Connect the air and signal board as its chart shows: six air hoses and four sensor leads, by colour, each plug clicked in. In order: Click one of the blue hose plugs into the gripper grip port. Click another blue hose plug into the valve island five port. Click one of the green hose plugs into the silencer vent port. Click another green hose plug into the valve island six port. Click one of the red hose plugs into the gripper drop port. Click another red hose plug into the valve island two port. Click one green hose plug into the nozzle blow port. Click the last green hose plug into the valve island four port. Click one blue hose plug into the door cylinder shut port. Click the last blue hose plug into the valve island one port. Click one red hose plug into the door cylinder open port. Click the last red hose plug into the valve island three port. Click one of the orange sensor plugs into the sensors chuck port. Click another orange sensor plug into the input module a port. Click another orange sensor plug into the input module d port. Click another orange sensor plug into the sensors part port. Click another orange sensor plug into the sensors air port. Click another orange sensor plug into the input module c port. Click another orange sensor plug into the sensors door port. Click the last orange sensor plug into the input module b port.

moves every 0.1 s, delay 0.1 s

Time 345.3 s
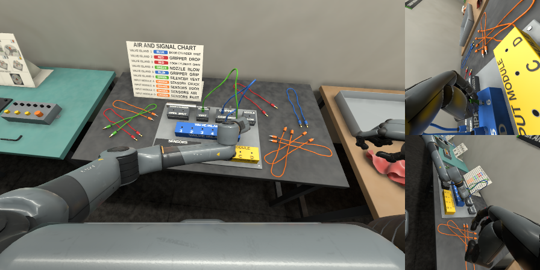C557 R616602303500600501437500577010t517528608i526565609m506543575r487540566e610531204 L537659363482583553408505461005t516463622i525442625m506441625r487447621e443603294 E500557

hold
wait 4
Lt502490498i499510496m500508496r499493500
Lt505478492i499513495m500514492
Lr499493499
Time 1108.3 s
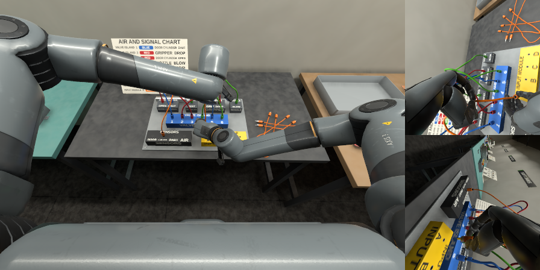C557 R502648355518570569405494530008t516533624i524556626m506559626r487557621e592569302 L498609367454588509450482416000t518462608i524448609m506455563r486457556e424539316 E500557

Rt503525490i499488494m500495496
Rt505534484i499483492m500492495
Rt504525489i499486494m500492496
Rt503519491i499490496
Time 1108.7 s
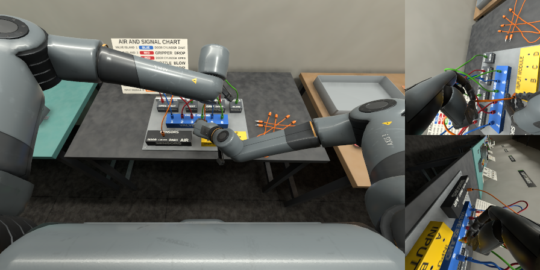C557 R502648355518570569405494530000t517542621i524551622m506560625r487552621e592569302 L498609367454588509450482416000t518462608i524448609m506455563r486457556e424539316 E500557

hold
Rt503518492i499489496m500490496r500499500
Rt503519492
hold
Ri499488495m500489496r500499500
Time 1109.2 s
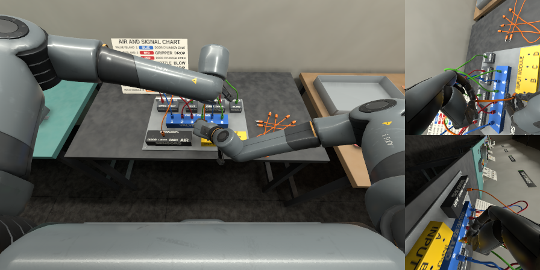C557 R502648355518570569405494530000t517542621i524551623m506561625r487551621e592569302 L498609367454588509450482416000t518462608i524448609m506455563r486457556e424539316 E500557

Rt503520491m500489495r500499500
hold
Rm500488495r500499500
hold
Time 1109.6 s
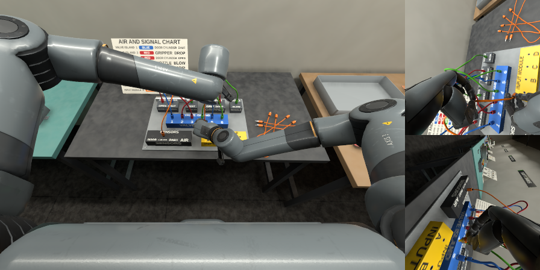C557 R502648355518570569405494530000t517542622i524550623m506560626r487551621e592569302 L498609367454588509450482416000t518462608i524448609m506455563r486457556e424539316 E500557

hold
Rt503520491m500489495
Rt502511496i500496498m500494497r500505500
Rt501494500i501510500m500503498r499514501
